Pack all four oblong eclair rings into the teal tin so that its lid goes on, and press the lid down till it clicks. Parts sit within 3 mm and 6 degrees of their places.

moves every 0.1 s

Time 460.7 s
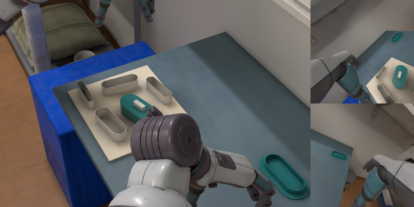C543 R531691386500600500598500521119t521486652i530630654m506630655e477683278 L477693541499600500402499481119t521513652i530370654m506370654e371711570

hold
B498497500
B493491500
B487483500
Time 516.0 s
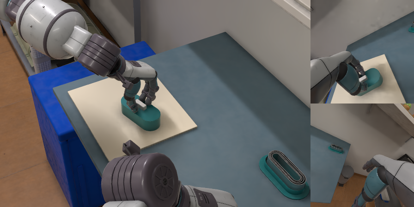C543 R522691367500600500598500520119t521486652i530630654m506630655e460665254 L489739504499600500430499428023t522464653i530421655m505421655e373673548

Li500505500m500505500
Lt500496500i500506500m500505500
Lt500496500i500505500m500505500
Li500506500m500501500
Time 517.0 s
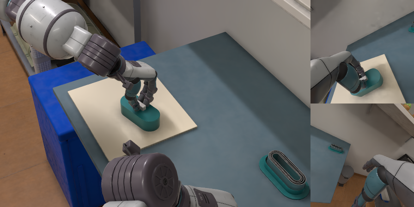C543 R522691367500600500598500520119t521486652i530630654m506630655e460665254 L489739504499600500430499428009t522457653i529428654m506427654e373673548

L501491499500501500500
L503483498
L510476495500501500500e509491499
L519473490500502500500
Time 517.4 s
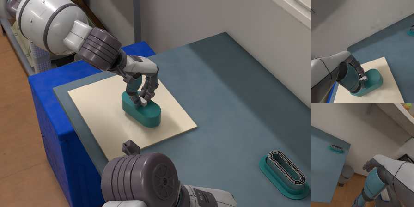C543 R522691367500600500598500520119t521486652i530630654m506630655e460665254 L491733503499600500430499429009t521458653i529429654m506427654e375671548

L531478482500503500500
L541487477500504500500
L547493475500504500500
L547497475500504500500e547502480
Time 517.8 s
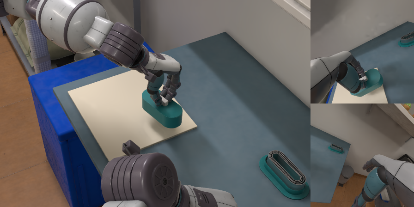C543 R523691367500600500598500520119t521486652i530630654m506630655e460665254 L507726494499600500426499433009t521457653i529429654m506427654e392672542

L546499474501504500500e546501478
L546498474501504499500e543502477
L547498474500504499500e541502475
L547499475500504499500e540502473
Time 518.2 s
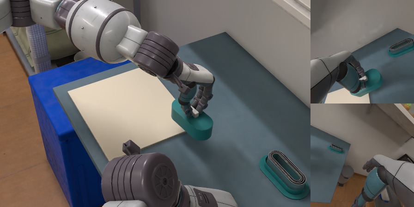C543 R522691367500600500598500520119t521486652i530630654m506630655e460665254 L527726482498600500422498437009t521457653i529429654m506427654e412673532

L547498475500504499500e538502472
L547499475500504499500e539501469
L547498475501504498500e537499468
L546498474501504498500e535499466
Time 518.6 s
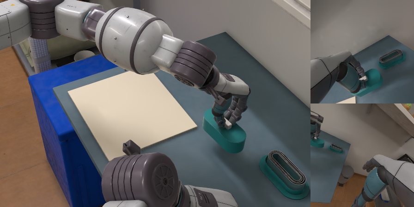C543 R523691367500600500598500520119t521486652i530630654m506630655e460665254 L546725472497600500419498442009t521457653i529429654m506427654e429672518

L546499474500504499500e534499464
L547498475500504499500e533499461
L547500475500504498500t503484495m500505498e532499459
L546500476500504498500e531497457
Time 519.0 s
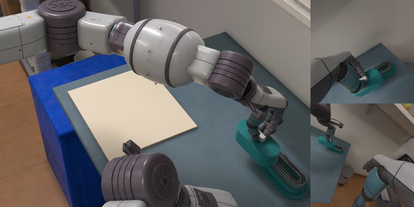C543 R523691367500600500598500520119t521486652i530630654m506630655e460665254 L569724460498600500415498447009t521457653i529429654m506427654e444672500

L539504479501503499500
L532507482501502498500
L523510488
L514511494501501498500
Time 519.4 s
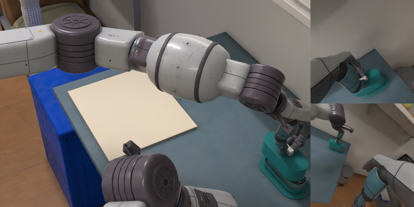C543 R523691366500600500598500520119t521486652i530630654m506630655e460665254 L583727451498600500413499450009t522457653i529429654m506427654e453672484

L506508499
L502503500500500499500
L500500501
hold
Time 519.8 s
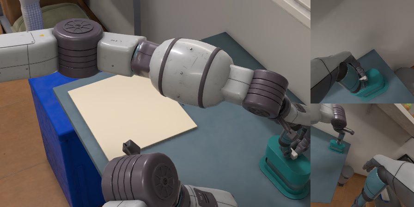C543 R522691367500600500598500520119t521486652i530630654m506630655e460665254 L585729451499600501413499451009t522457653i529429654m506427654e454673482

hold
L500502501499501500500
L501504501
L501508501499500501500
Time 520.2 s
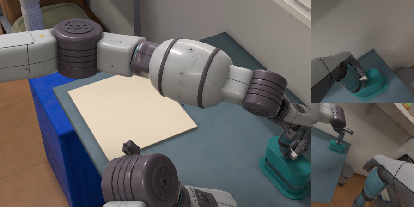C543 R522691367500600500598500520119t521486652i530630654m506630655e460665254 L585730451499600500413499451009t522457653i529429654m506427654e454674482

L500511499
L500512499
L500512500
L500513500
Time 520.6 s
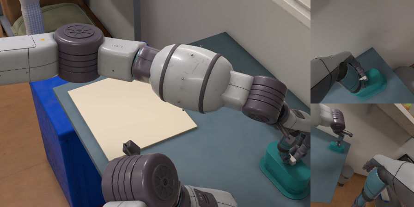C543 R523691367500600500598500520119t521486652i530630654m506630655e460665254 L585735451498600499413498451009t522457653i529429654m506427654e454676481

L500512500
L500508500
L500505500
Le499498501
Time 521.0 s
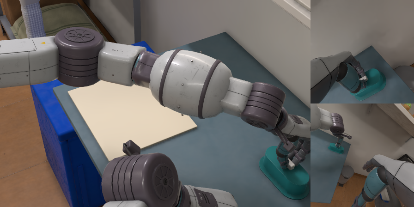C543 R523691367500600500598500520119t521486652i530630654m506630655e460665254 L585739451498600499413498451009t522457653i529429654m506428654e454679480

hold
hold
L500500500
L500501500
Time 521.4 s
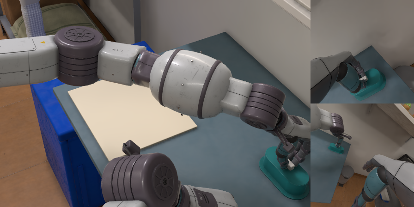C543 R522691367500600500598500520119t521486652i530630654m506630655e460665254 L585740451498600499413498451009t522457653i529429654m506428654e454678480

L500504500
L500509500
L500513500
L500517500
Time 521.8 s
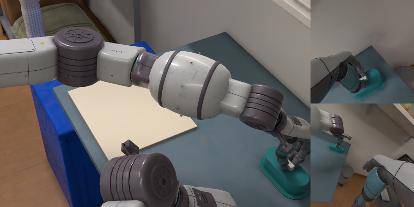C543 R522691366500600500598500520119t521486652i530630654m506630655e460665254 L585740451499600499413499451009t522458653i529429654m506428654e454679480

L500517500
L500516501t501485495m500505498
L500511501
L500505500
